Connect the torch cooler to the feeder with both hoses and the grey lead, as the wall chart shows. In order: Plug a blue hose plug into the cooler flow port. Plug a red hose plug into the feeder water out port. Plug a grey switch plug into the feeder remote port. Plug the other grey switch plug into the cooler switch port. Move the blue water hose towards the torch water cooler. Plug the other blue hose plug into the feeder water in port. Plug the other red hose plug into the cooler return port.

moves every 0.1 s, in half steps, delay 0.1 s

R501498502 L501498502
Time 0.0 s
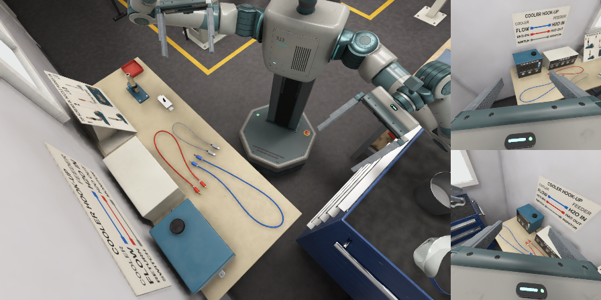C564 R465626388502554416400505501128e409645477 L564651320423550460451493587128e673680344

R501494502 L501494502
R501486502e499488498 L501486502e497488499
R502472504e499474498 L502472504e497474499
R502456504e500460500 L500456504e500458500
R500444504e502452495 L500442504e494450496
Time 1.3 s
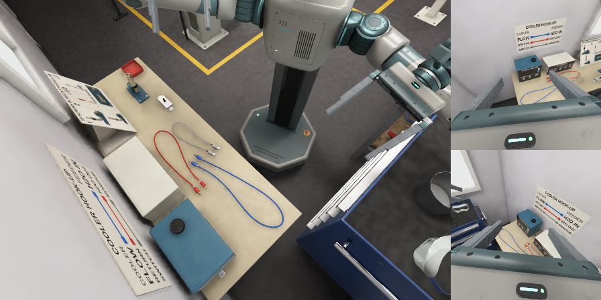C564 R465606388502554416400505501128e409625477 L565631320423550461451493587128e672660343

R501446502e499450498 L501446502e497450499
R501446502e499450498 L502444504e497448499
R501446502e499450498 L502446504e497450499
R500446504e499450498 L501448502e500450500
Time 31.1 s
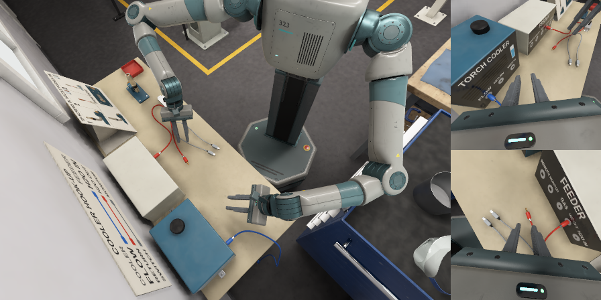C564 R436742380500593462401495487029e404657481 L488729305429567523521489597028e617693314

R561500520499452503500 L483480566500544518500
R561502520500452504500 L483478566500544518500
R561504520500452504500 L487478564502542517500
R561506520501450502500e498502486 L487478564502542517500
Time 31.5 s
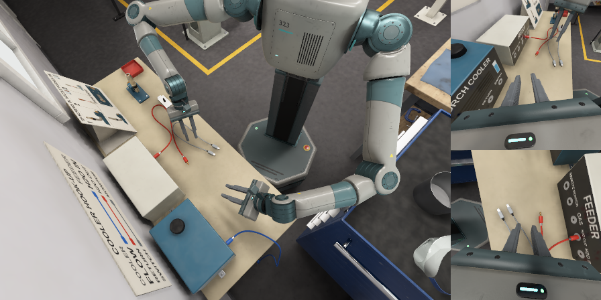C564 R446743383509593463409492459029e404657482 L485726316431560541546492588028e612694315

R560508518501450502500 L488478563502542517500
R560510518499450503500 L487478562502540517500
R559514516499452503500 L488482557501534515500
R553516514499454503500 L489484550501528511500
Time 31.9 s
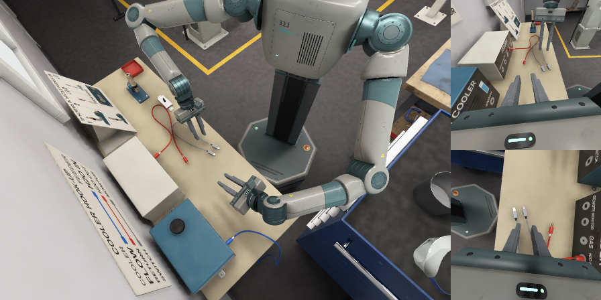C564 R456744386518593467426491434029e404658479 L482723326438553558567497574028e605696316

R547520511499460503500 L493488537499518507500
R538524506501468502500
R525520501501478502500 L503496510
R516512501 L504498505500502500500
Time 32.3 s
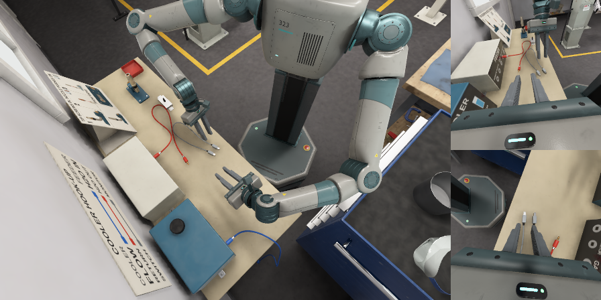C564 R463748387524593472443490419029e404661476 L481721332442550564574500567028e600696317

R507504501
L503498501
hold
hold
hold
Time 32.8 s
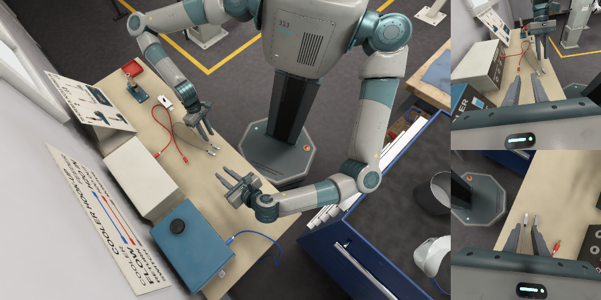C564 R464750387524593473445490417029e404662474 L481721332442550565575500567028e599696317

hold
L504498500
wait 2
R510526493
R520554486
R526574481500498500500
R524572480e514550460
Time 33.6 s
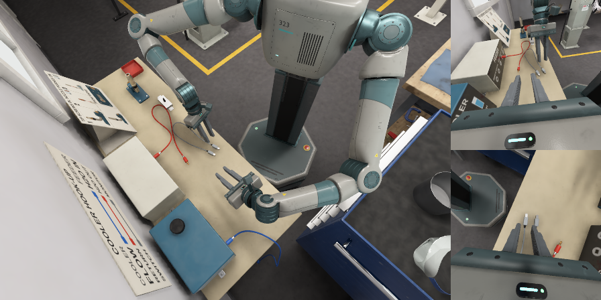C564 R465754386524593473445490417029e405665472 L481721332442550564575500567028e600696317

R519556484e511538468
R513538489e508526476
R509520496
hold
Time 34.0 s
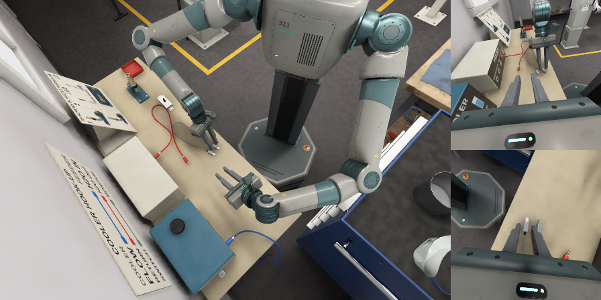C564 R468764383525593473446490416029e407672467 L481721332442550565575500567028e600696317

R503500501
hold
R501498502501500502471
hold
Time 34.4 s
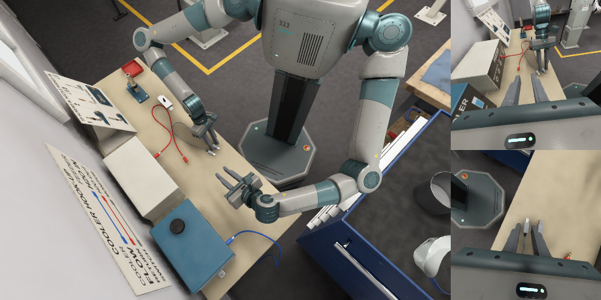C564 R469765383524593473446490416029e407673467 L481721332442550564575500567028e600696317

R503498501
hold
hold
hold
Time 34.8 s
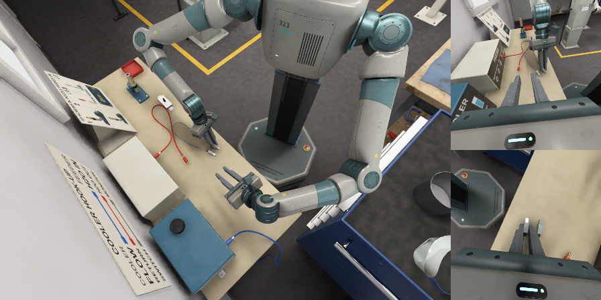C564 R469765383524593473446490416013e407673466 L481721332442550565575500567028e600696317

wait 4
R497472499 L497504508
R492444493497502499500 L490510516
R487420477492506488500 L484514521
R487416460486512476500 L481516525
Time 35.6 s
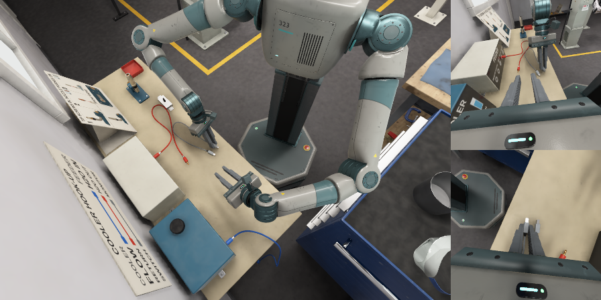C564 R468760382524593472445489417013e406672467 L480722333442550565575500567028e599696318

R488420439484516466500 L481516525499500503500
R488426424481518465500 L481518525
R489434412480518463500 L480516523499502503500
R493440408478518464500 L480516523
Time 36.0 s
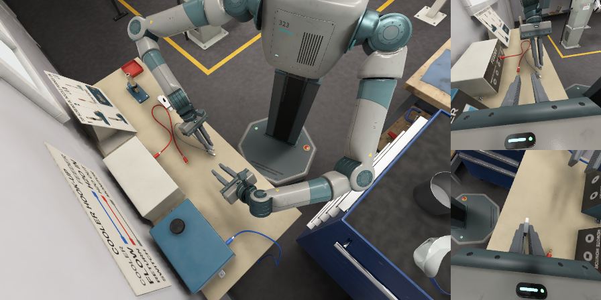C564 R465747372537584461436493423013e404665471 L476725338442550565575501567028e596698320

R497446406479518466500e499504480 L481518525
R501452411480516467500 L482518527
R508458421485514474500 L484516526
R514466438489510481500 L483514524
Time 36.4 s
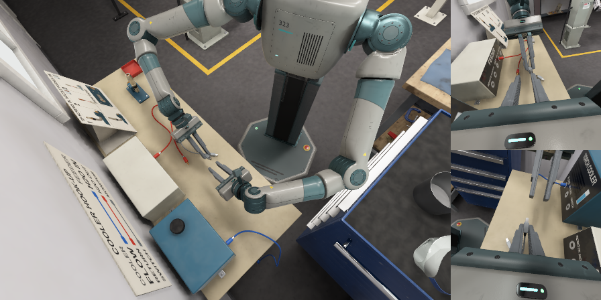C564 R464738356549570448428498430013e404665468 L472729342443550565575501566028e593700322

R513476463492508488500 L482514522498500501500
R507488483496504495500 L481516525
L485512520
hold
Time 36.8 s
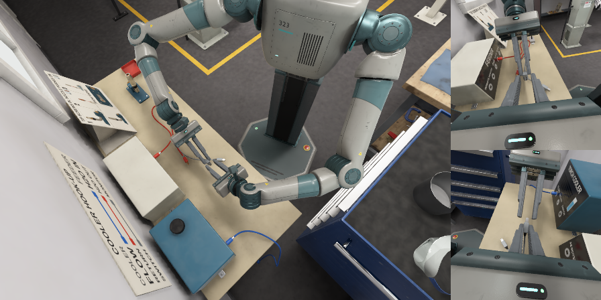C564 R465735349551564443425500433013e405667465 L469732346443550565576502566028e590702324

hold
hold
L504498500500500500471
hold
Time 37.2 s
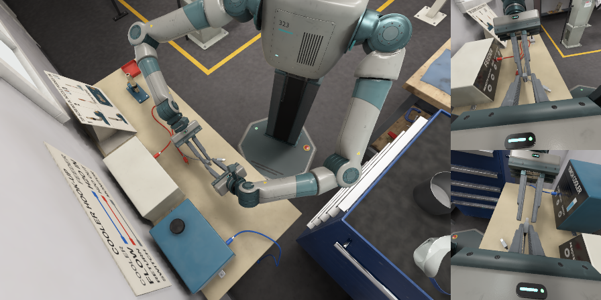C564 R465735349551564443425500433013e405667465 L468732347443550565575502566028e589702325

hold
hold
L504498503
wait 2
R503496501502500499520
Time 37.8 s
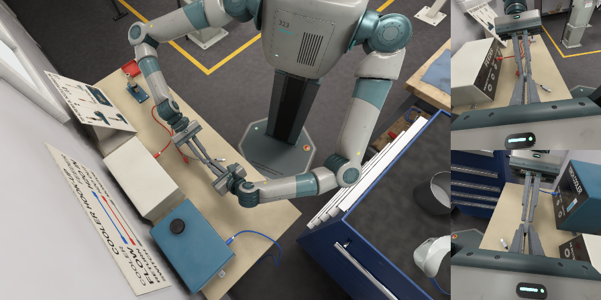C564 R465735349551564443426500433013e405667465 L468732346442550565575501566007e589702325

hold
hold
R503498501500500500500
L503496501514488487500
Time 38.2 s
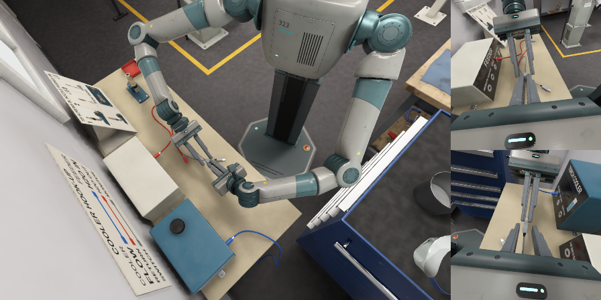C564 R465735349551564443426500433033e405667465 L468732347443550565575501566007e589702325

L503496501538466459500
L503498501562448435500
L503498501573438421500
L503498501577436416500
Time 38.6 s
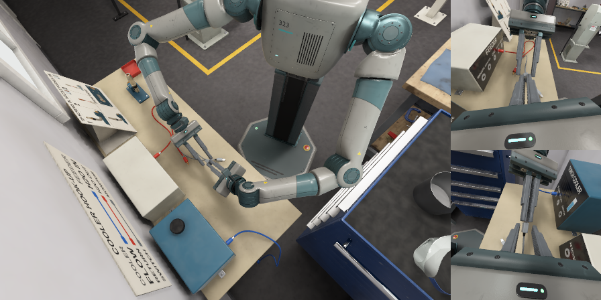C564 R465735349551564443426500433033e405667465 L468732347442550565557468575007e590702324

L503498501577434416500e497492495
L503498501577434416500
L503498501577434416500
L503496501564446429500
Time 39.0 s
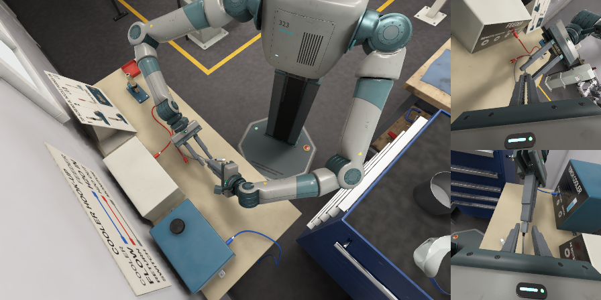C564 R465735349551564443426500433033e405667465 L468732346443550565499420560007e590700323

L503498501539466457500
L503496501
hold
hold
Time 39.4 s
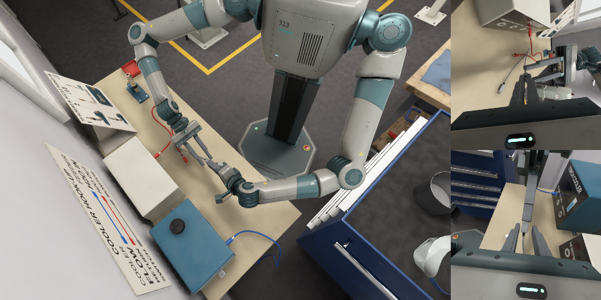C564 R465735349551564443426500433033e405667465 L468732346443550565467413538007e590698321

hold
R503498501500500500467
hold
hold
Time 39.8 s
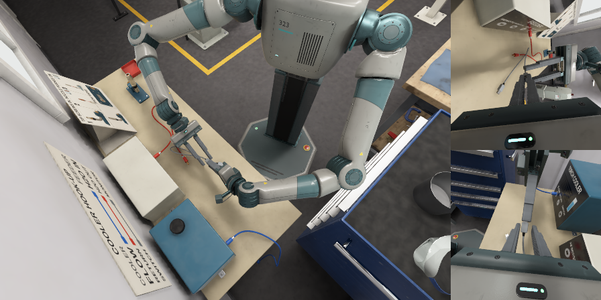C564 R465735349552564443426501433018e405667465 L468732346442550564467413538007e590699321

hold
hold
hold
L504498505500502500521
hold
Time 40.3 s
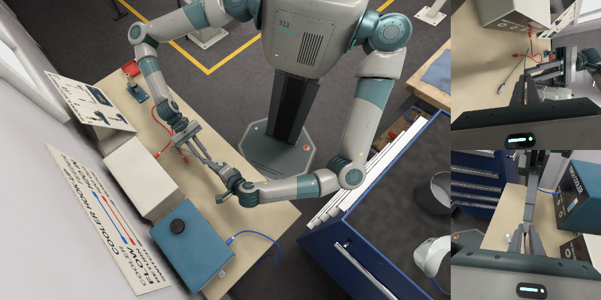C564 R465735349552564443426501433017e405667465 L468732346442550564467413538009e590699321

hold
hold
R495502504 L511490490
R481512511 L529476473
R469518515503508501500 L546460453
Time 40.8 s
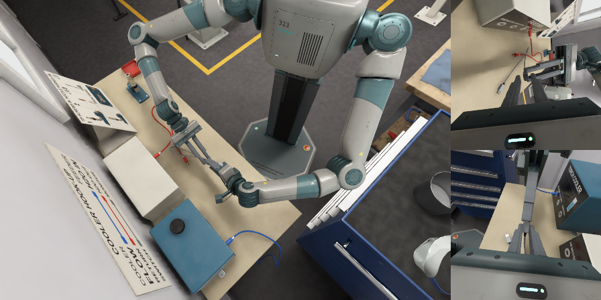C564 R465735349551564443426500433017e405667465 L468732346443550565467413538028e590698321

R463518511507524501500 L561450437
R463516507513536500500 L561448437
R465516501515544499500 L554454445
R465516501517546498500 L538468464
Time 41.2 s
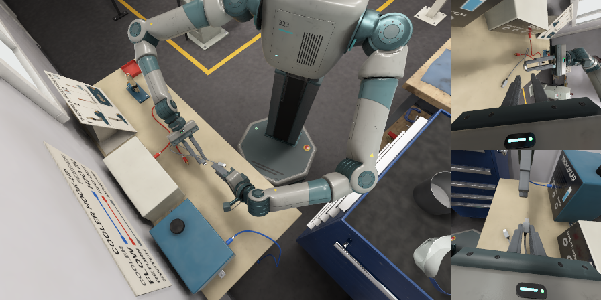C564 R459738351545566440419503442017e405666468 L476725337443550565467414538028e597694317

R464514499517546498500 L520482482
R463514498518546500500
R462514496516546501500
R464514495516548501500
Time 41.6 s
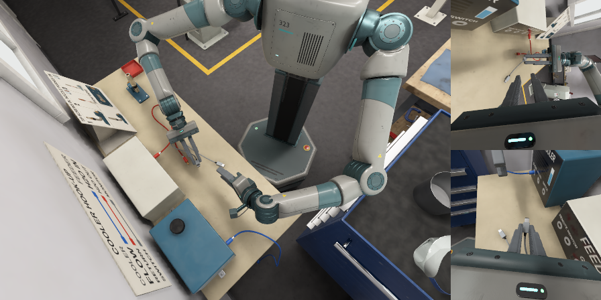C564 R452741351530572438406509466017e405668470 L481721332443550565467413538028e601692314

R464514495515548499500
R464514495517546498500e508526476
R464514495518546500500e508526470
R466514494518546500500e509528463
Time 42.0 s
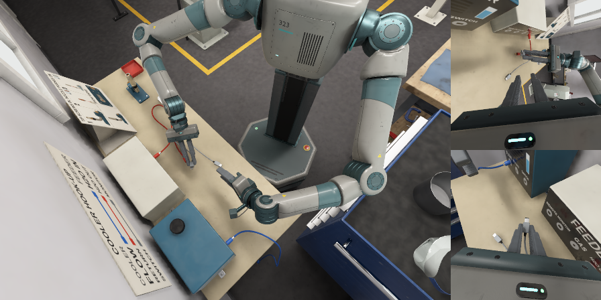C564 R446744350513578439401511493017e407673468 L481721332443550565467413538028e601692314

R467514496518546500500e510530462
R467514496518546500500e512530456
R467514496516546501500e513530454
R469516495516546501500
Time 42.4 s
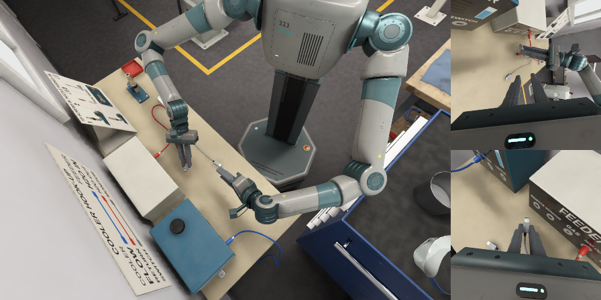C564 R439747349498585447403511522017e408677463 L481721332443550565467413538028e601692314

R470514492516546501500
R472514492518546500500
R472514492518546500500
R474514492518546500500
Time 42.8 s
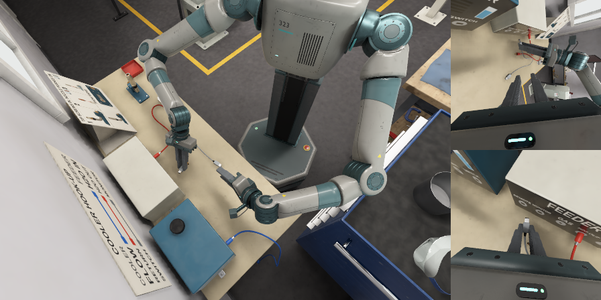C564 R434750348485589458413508548017e410682455 L481721332443550565467413538028e601692314

R477514493516544501500
R481512493513538500500
R484510494512530501500
R489506496509520500500
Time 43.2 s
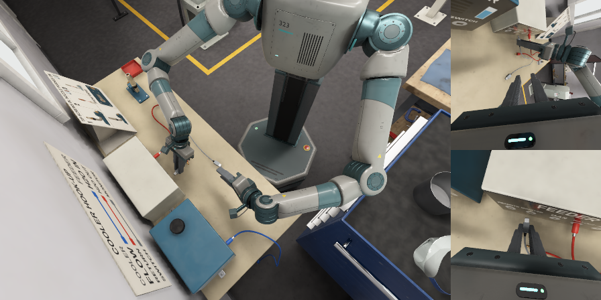C564 R429753347476593472428503569017e414686445 L481721332443550565467413538028e601692314

R496502497
hold
hold
hold
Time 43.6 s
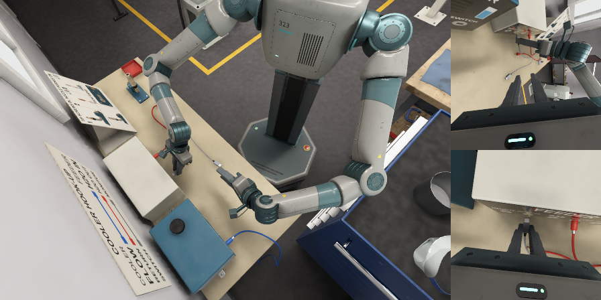C564 R427754346474594478435500576017e415688441 L481721332443550565467413538028e601692314

R496498497
R490498494
R486498489
R483496484
R482496482
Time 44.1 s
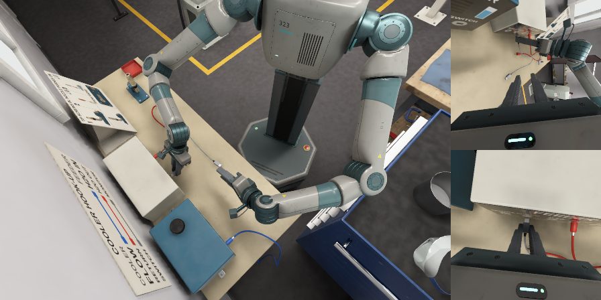C564 R426754345474594478435500576017e415687440 L481721332443550565467413538028e601692314

R482496482
R480496481
R477496480 L503498501
R477498480
